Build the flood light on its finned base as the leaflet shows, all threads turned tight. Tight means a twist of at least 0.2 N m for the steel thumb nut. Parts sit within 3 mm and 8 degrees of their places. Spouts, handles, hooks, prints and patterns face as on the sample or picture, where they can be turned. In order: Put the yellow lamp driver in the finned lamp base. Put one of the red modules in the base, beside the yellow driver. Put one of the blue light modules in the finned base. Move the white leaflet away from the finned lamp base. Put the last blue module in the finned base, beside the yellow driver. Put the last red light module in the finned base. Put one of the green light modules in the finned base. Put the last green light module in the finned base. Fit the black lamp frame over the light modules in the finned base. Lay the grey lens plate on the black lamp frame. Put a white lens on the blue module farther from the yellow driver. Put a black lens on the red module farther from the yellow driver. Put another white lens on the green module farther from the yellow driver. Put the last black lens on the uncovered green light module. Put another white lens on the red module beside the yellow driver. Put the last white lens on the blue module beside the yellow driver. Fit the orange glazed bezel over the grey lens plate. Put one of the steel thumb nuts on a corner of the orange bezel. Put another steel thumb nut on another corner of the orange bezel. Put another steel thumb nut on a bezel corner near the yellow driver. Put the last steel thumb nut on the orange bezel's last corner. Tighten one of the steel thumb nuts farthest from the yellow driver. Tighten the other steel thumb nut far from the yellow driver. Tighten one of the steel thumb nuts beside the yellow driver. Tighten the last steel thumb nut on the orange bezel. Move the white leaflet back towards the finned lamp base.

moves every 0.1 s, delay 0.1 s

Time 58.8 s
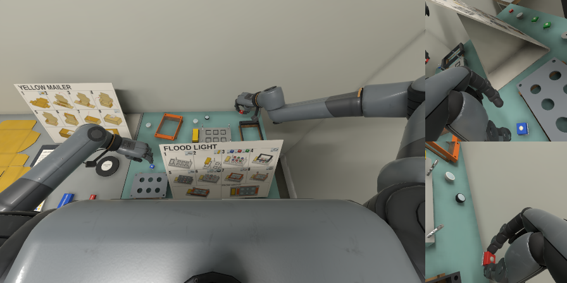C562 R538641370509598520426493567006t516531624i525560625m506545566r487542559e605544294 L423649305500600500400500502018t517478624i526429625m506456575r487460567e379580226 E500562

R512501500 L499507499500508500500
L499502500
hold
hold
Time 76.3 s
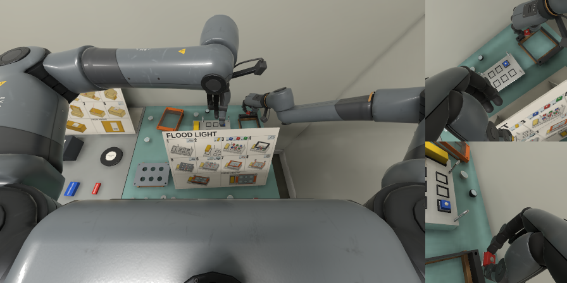C562 R545642370509598520426493567006t516530624i525560625m506545566r487542559e607545292 L506592321503587451505451413037t517480624i526427625m506427625r487459566e415546309 E500562

L501510499500501500500t500495500i500505500m500505500
L503521499500502500500
L502528495
L501531491t500497499m500502499
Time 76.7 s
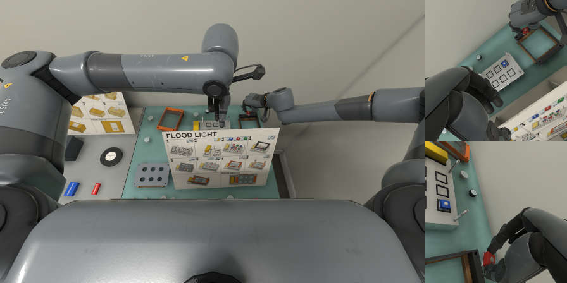C562 R545642370509598520426493567006t516530624i525560625m506545566r487542559e607545292 L506597321502587450504450413030t517477624i526430625m506430625r487459566e415548310 E500562

L501527489500500499500t500499500m500501500
L500520488t500498500i500502500m500502500
L500512491t500494499i500504499m500503499r500500498
L500507495t499500500i500501500m500499500r500501500
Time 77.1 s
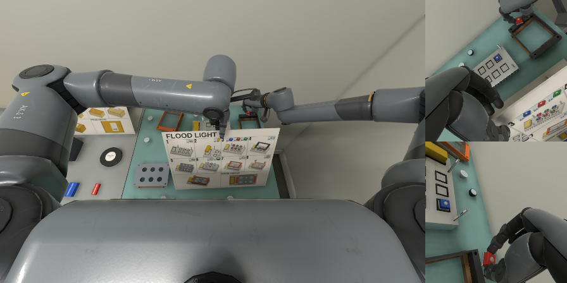C562 R545642370509598520426493567006t516530624i525560625m506545566r487542559e607544291 L507608316502587450503450413026t517474623i525432625m506432624r487459566e415554308 E500562

Lt500502500i500499500r500500501
Lm500498501
hold
hold
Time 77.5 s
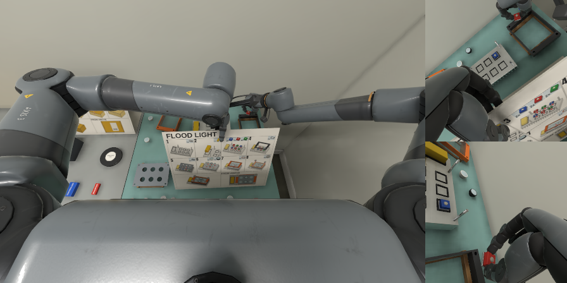C562 R545642370509598520426493567006t516530624i525560625m506545566r487542559e607545291 L507610315502587450503450413025t517474623i525433625m506432624r487460567e414555308 E500562

hold
hold
Lt500496500i500505500m500505500
L499500500500500501500
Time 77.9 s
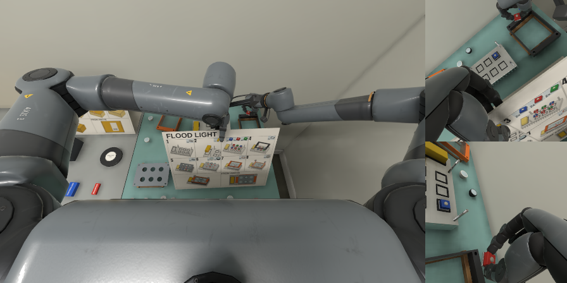C562 R545642370509598520426493567006t516530624i525560625m506545566r487542559e607545292 L507610315502587450503450413026t517475623i525432625m506432625r487459567e414555308 E500562

Lt500496500m500505500
Lt500497500i500505500m500506500
Lt500497500i500505500m500505500
Lt500497500i500505500m500506500
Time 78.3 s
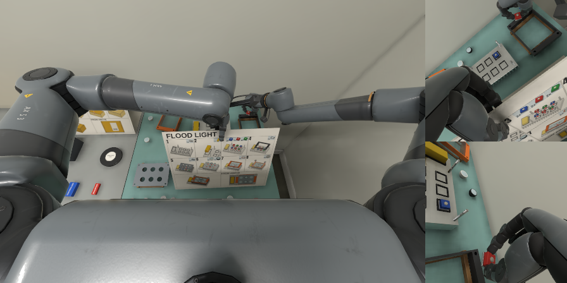C562 R545642370509598520426493567006t516530624i525560625m506545566r487542559e607545291 L507610315502587450503450413015t517470623i525438625m506439625r487459567e415555308 E500562

Lt500497501i500505500m500506500
Lt500497500i500505500m500506500
Lt500496500i500505500m500506500
Lt500494500i500505500
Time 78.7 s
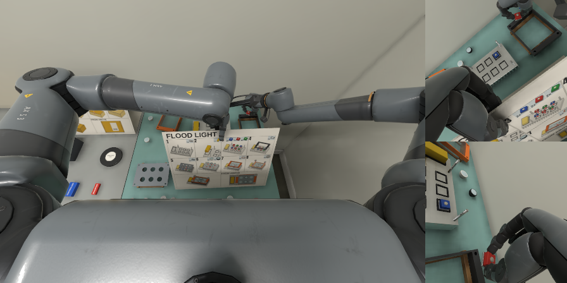C562 R545642370509598520426493567006t516530624i525560625m506545566r487542559e607545291 L507610315501587450503450413005t517467624i524444625m506446625r487459567e415555308 E500562

hold
Lt500496499i500503499m500503498
Lt501487495i499506497m500508496r500500497
Lt502478490i499511495m500512493
Lt503476489i499511494m500513492r500500497
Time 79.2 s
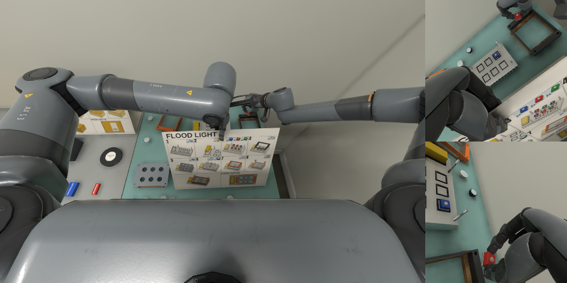C562 R545642370509598520426493567006t516530624i525560625m506545566r487542559e607545291 L507610315501587450503450413000t517464624i524449624m506449625r487459566e415555308 E500562

Lt503475490i499512495m500514493r500500497
L500498498r500500497
L501495493m500514493r500500497
L501493489m500514492r500500497
